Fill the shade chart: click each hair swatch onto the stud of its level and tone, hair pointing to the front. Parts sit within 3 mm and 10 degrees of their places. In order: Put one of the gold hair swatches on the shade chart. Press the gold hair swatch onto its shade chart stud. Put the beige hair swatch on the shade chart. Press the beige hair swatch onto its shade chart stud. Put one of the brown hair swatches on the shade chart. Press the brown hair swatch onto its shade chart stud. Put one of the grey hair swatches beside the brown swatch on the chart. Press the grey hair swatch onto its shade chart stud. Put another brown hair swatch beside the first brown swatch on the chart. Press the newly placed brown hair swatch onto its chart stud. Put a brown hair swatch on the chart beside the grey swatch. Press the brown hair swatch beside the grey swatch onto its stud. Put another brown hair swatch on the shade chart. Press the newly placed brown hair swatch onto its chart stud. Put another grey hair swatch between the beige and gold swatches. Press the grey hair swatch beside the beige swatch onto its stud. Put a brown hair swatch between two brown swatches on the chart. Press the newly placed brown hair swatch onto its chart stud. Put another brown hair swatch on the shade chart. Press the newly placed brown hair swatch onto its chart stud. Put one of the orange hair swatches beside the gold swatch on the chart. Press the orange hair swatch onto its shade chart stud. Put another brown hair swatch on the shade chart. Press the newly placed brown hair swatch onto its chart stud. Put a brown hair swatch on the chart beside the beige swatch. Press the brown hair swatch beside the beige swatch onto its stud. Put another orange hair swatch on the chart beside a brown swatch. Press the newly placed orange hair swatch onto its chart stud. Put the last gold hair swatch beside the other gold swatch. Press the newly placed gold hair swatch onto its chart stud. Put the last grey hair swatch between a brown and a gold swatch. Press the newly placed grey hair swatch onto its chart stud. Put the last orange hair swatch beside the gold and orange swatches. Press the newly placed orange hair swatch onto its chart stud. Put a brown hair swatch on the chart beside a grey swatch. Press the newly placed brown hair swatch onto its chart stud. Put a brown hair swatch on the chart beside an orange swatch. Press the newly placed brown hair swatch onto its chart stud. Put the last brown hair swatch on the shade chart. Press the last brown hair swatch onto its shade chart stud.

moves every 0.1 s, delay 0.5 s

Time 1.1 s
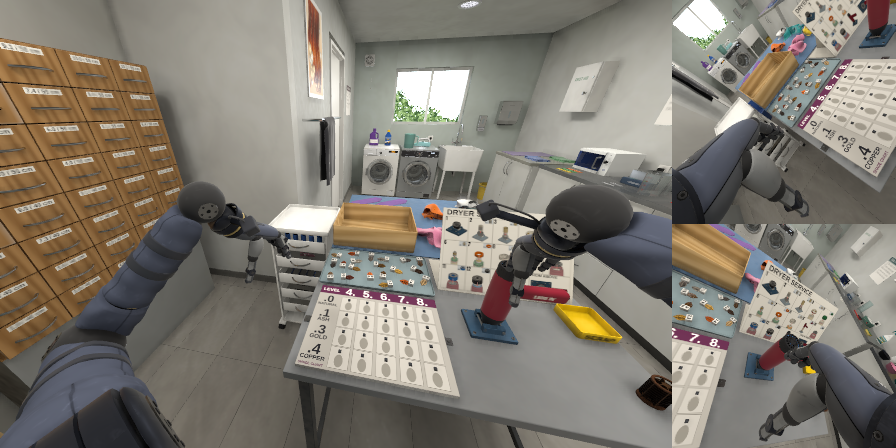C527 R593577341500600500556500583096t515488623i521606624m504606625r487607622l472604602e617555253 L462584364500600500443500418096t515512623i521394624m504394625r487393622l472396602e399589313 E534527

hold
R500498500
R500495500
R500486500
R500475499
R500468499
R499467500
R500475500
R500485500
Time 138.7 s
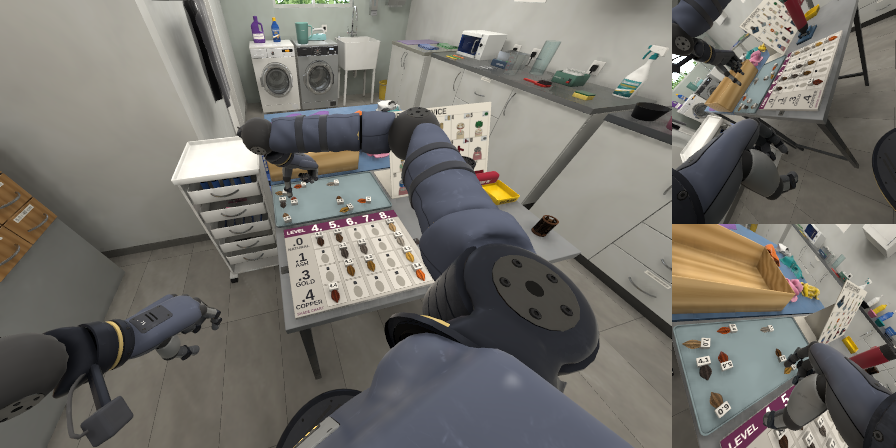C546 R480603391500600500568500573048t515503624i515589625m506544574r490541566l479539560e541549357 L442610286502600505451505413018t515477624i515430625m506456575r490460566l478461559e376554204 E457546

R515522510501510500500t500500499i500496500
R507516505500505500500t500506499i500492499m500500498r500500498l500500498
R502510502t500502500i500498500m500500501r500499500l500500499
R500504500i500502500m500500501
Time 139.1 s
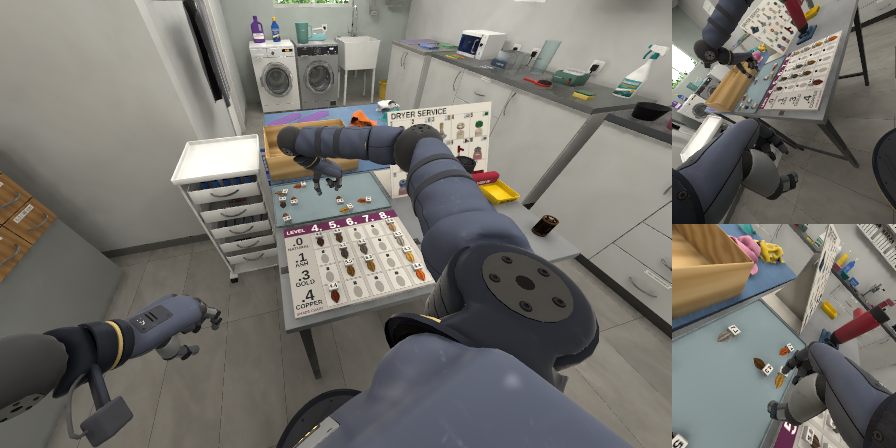C546 R499617405500600499593501536027t515517625i515576626m506544574r490541566l479539560e544556356 L442610286502600505451505413018t515477624i515430625m506456575r490460566l478461559e376554204 E457546

Rt500498500r500500501l500500501
Rt500499500
hold
R500501500
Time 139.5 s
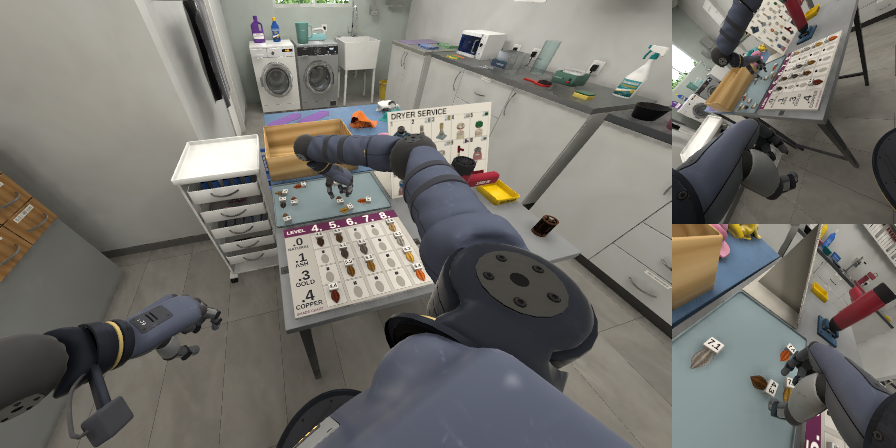C546 R507627410500600499598500518023t515520624i515572625m506544574r490541566l479539560e543560356 L442611286502600505451505413018t515477624i515430625m506456575r490460566l478461559e376554204 E457546

R500505500
R500510500501501500500
R500511500
R500510500
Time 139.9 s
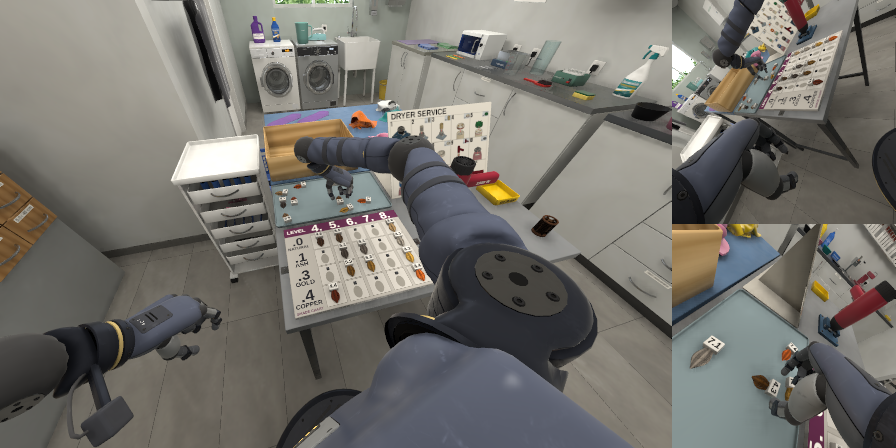C546 R507628410500600500598500518023t515520624i515574625m506544575r490540566l479539559e542561356 L442611286502600505451505413018t515477624i515430625m506456575r490460566l478461559e376554204 E457546

R500506500
Rt500504500i500496500
R499499500t500505500i500495500
Ri500495500
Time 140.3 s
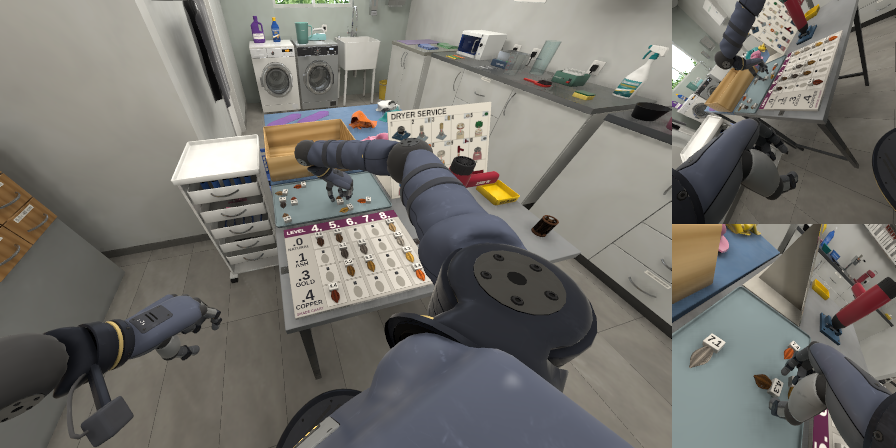C546 R507630410500600500598500517024t515520624i515574625m506544575r490540566l479539560e542562356 L442611286502600505451505413018t515477624i515430625m506456575r490460566l478461559e376554204 E457546

R500499500t500504500i500495500
Rt500503500i500495500
Rt500503500i500495500
R500499500t500503500i500495500
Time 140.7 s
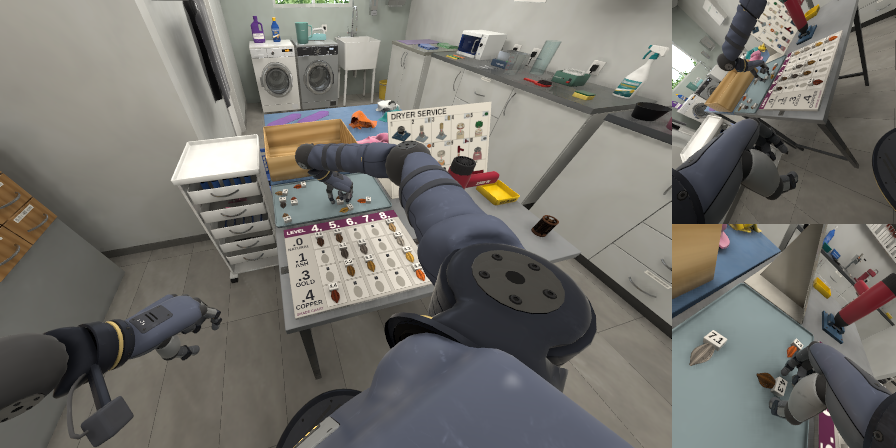C546 R507633410500600501599500517021t515522624i515572625m506544575r490540566l479539560e541564356 L442611286502600505451505413018t515477624i515430625m506456575r490460566l478461559e376554204 E457546

R500494500t500504500i500495500
R500487499500499500500t499500500i500498500
R500481496500495500500t500504499i501495498m500500499r500500499l500500499
R499479493500491500500t500509498i501491497m500500497r500500497l501500497
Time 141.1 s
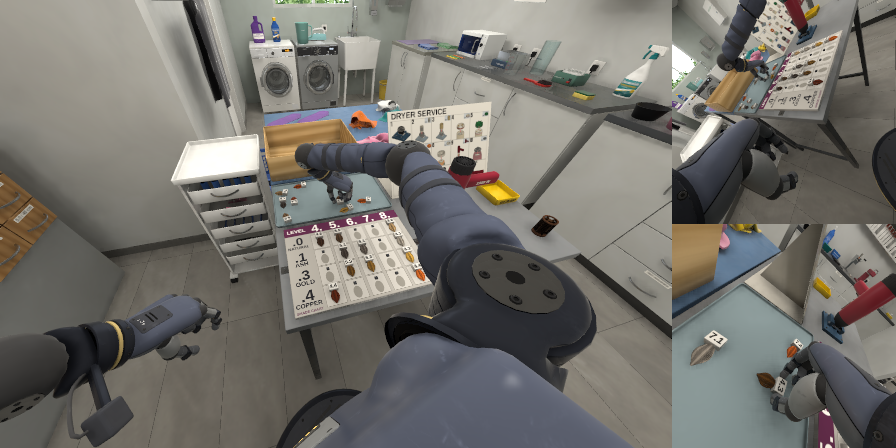C546 R507633410500600500599500517013t515526624i515566626m506544575r490540566l479539560e541563356 L442611286502600505451505413018t515477624i515430625m506456575r490460566l478461559e376554204 E457546

R499482487500484500500t501512497i501489496
R498488481500477500500i501490497m500500497r500500497
R497494477500471500500t502512497i502489497m500500497r500500497l501500497e532490496
R497498474500467500500m500500497e531490495
